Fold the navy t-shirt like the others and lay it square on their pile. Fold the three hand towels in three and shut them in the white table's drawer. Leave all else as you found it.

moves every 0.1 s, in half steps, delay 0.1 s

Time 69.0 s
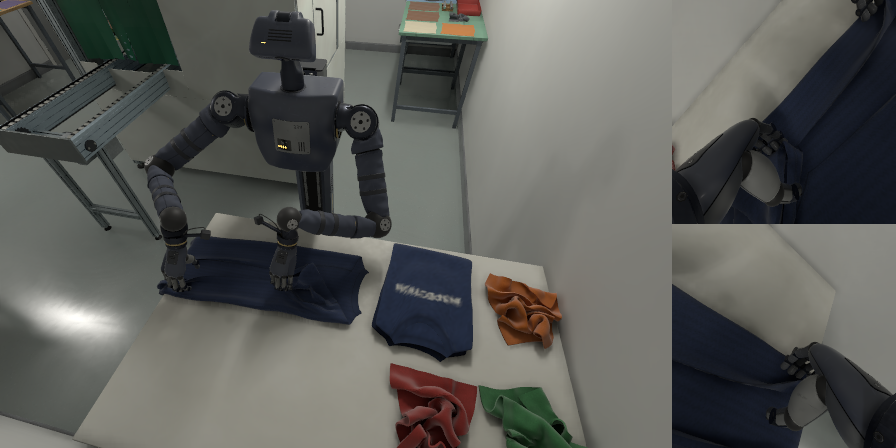C549 R379728394505598520476521405060t515509624i521584625m504584625r487585622l472587609e344682478 L455728395508598519537479590060t515491624i521416625m504415625r487416622l473413609e533704426

R508502527 L506502552
R506500527 L506502554e509510514
R506502527 L508500555
R508502527 L508500555
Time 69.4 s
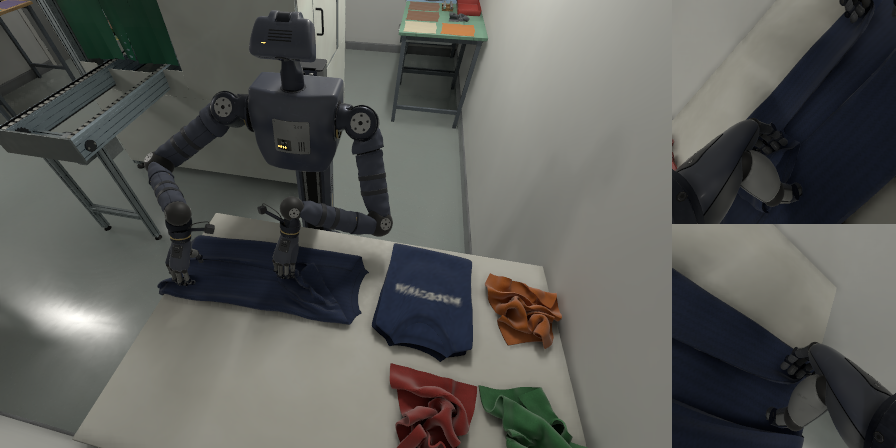C549 R381728400505598520476520405060t515509624i521584625m504584625r487585622l472587609e342681483 L456728406508598519537479590060t515491624i521416625m504415625r487416622l473413609e535707429

R508502527 L508502552
R506500527 L506502546
R505500523 L502500536
R503500524 L498500525
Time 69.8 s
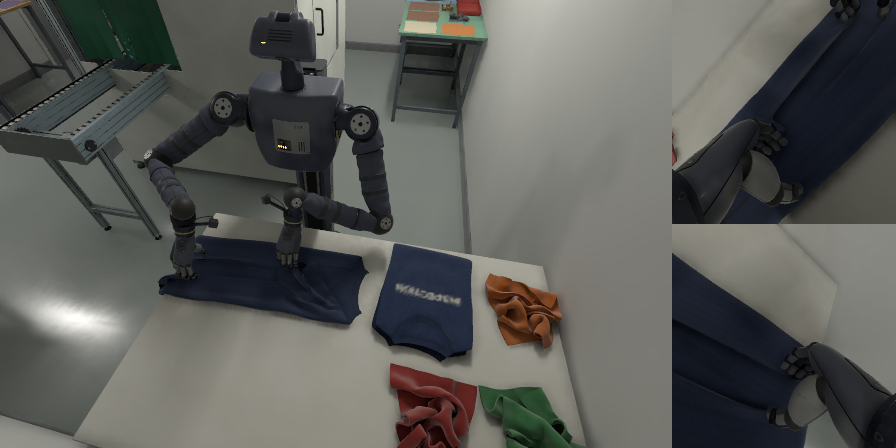C549 R382729406505598520476520405060t515509624i521584625m504584625r487585622l472587609e341681487 L458728417508598519537479590060t515491624i521416625m504415625r487416622l473413609e537710433

R497492521 L492494512500510500500
R486480522 L486486501500522500500
R471466525 L480474494500526500500
R459454528 L475464489500526500500
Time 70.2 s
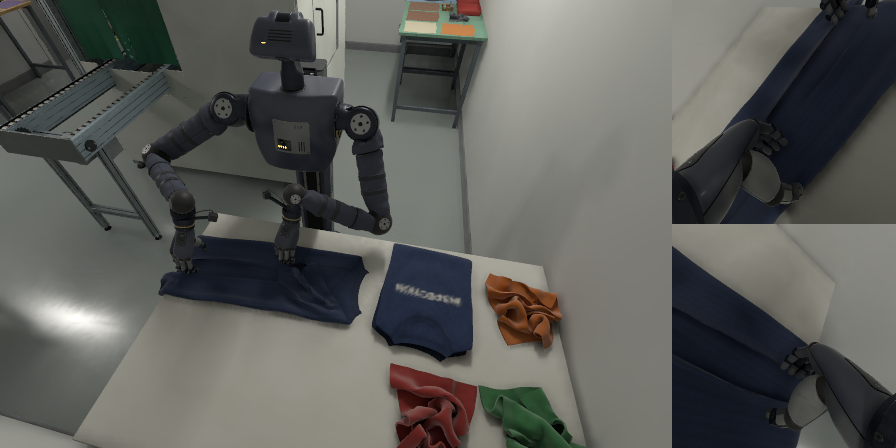C549 R380726411505598520476521405060t515509624i521584625m504584625r487585622l472587609e339678491 L456726419510598518546479586060t515491624i521416625m504415625r487416622l473413609e536710433

R447444528 L471454482500528500500
R445444527 L470454478500526500500
R465462518 L480470484500516500500
R489486507
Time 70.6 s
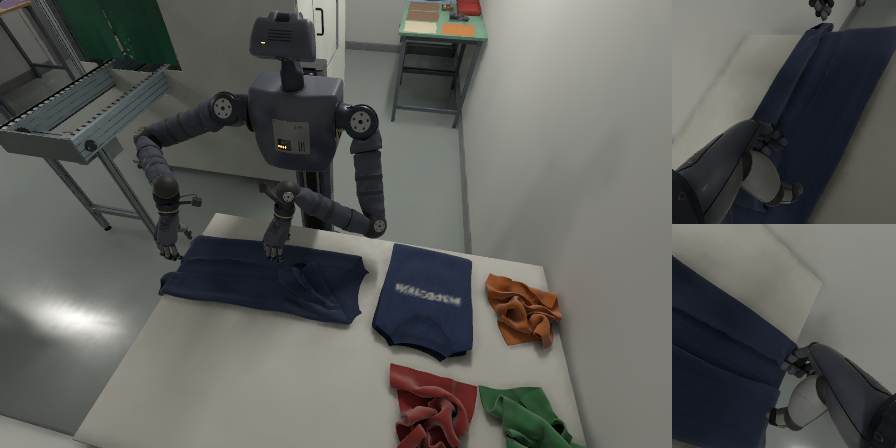C549 R370715416505598520475520405060t515509624i521584625m504584625r487585622l472587609e333667499 L450717415513598516561479576060t515491624i521416625m504415625r487416622l473413609e530705426

hold
hold
B499500500
B490500500
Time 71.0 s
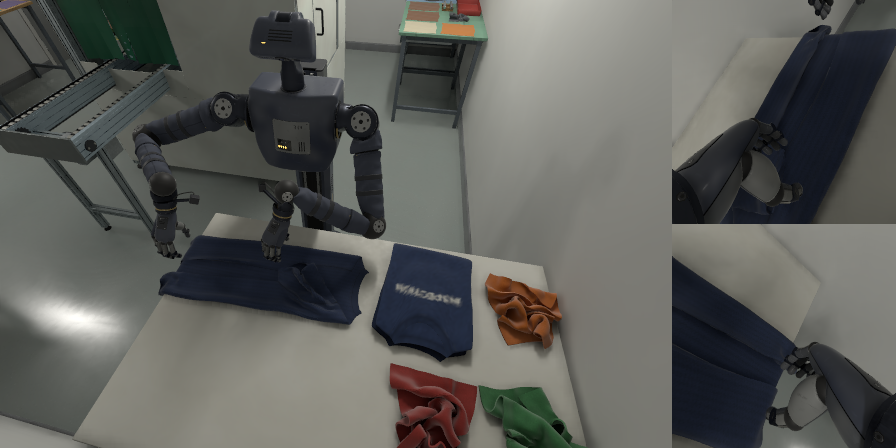C549 R370714417505598520476521405060t515509624i521584625m504584625r487585622l472587609e332665501 L450717415514598516562479576060t515491624i521416625m504415625r487416622l473413609e529704425

B476500500
B463500500
B458500500
B464500500
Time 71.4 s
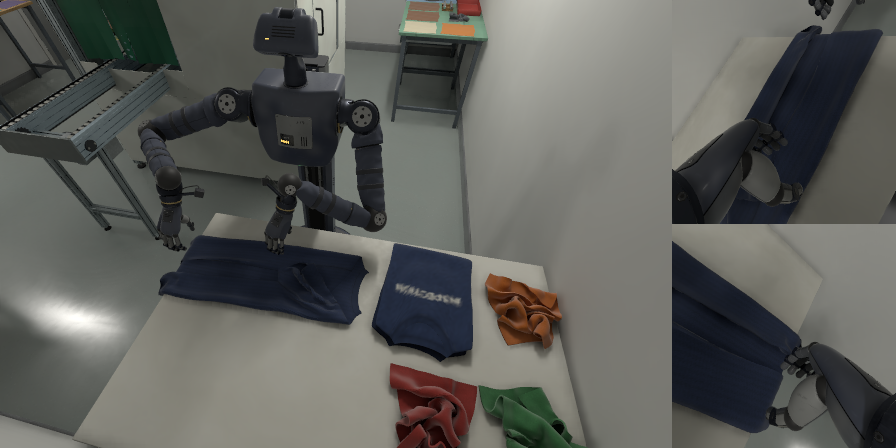C549 R372715427505598520476521405060t515509624i521584625m504584625r487585622l472587609e334665509 L452717425514598516562479576060t515491624i521416625m504415625r487416622l473413609e531704433

B479500500
B493500497
B500500489
L499502494 B501500477
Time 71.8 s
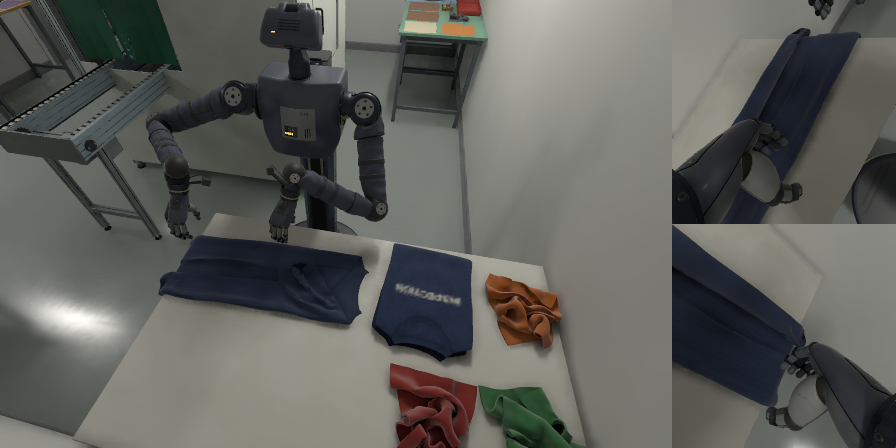C549 R373714436505598520475520405060t515509624i521584625m504584625r487585622l472587609e337665520 L454717433514598516562479575060t515491624i521416625m504415625r487416622l473413609e533704443

R499498504 B500500465
R498496509 L498496507500500500500 B500500455
B500500446
B500500438
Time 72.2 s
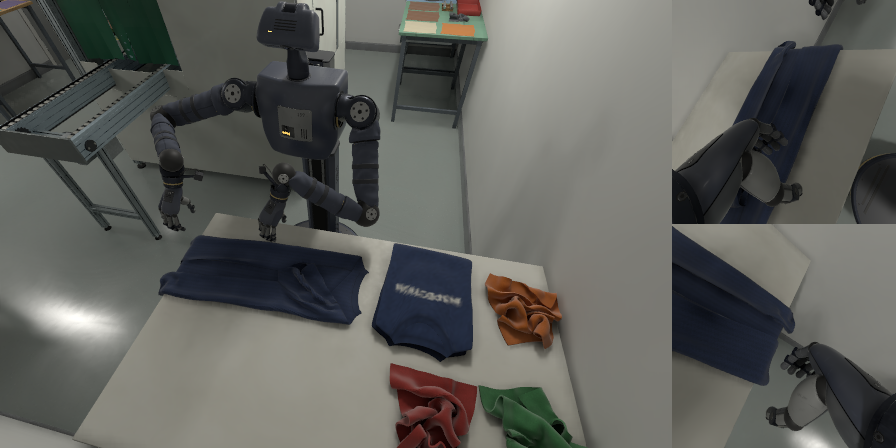C549 R364714448507598519465520409060t515509624i521584625m504584625r487585622l472587609e337665532 L443717436515598515570479568060t515491624i521416625m504415625r487416622l473413609e525704438

B500500431
R499500503 B500500426
L500498504 B500500422
R499500503 B500500420
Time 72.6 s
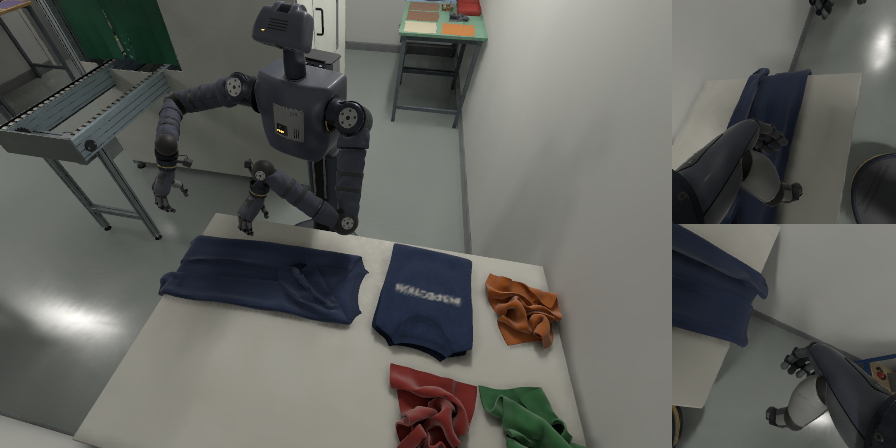C549 R350714472511598518447521418060t515509624i521584625m504584625r487585622l472587609e340665560 L425717444518598511583479552060t515491624i521416625m504415625r487416622l473413609e506704430

L500500500 B500500419
B500500420
B500500424
B500500429
